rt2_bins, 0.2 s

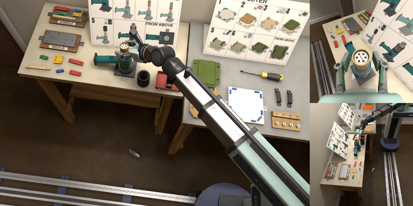R 709 -612 962, 74 -41 -54, -49 -87 0, 58. Base. Camera 566 11 1860, -2 -40 -92, -99 -12 7

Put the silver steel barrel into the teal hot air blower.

0 107 145 140 128 128 131 101 128 128 128
